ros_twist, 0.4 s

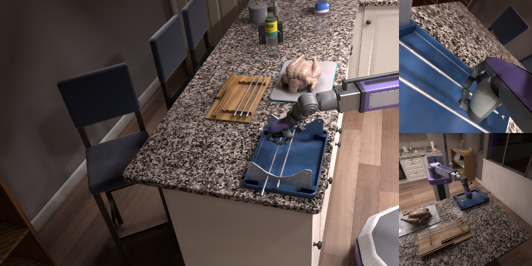R 561 392 49, 0 0 -100, 96 30 0, 0, tips 18 39 104, 20 53 102, 7 33 73, -8 29 67, -16 30 59. Base. Camera -77 1456 1072, 57 -57 -59, -77 -62 -16

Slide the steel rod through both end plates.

twist: {linear: {x: 0.003, y: -0.004, z: 0.000}, angular: {x: 0.02, y: -0.01, z: 0.00}}
gripper: {position: 0.000}
thumb: {thumb_x: 0.000, thumb_y: 0.000, thumb_z: 0.000}
index: {index_x: 0.000, index_y: 0.000, index_z: 0.000}
middle: {middle_x: 0.000, middle_y: 0.000, middle_z: 0.000}
ring: {ring_x: 0.000, ring_y: 0.000, ring_z: 0.000}
little: {little_x: 0.000, little_y: 0.000, little_z: 0.000}
cmd_vel: {linear: {x: 0.000, y: 0.000}, angular: {z: 0.000}}
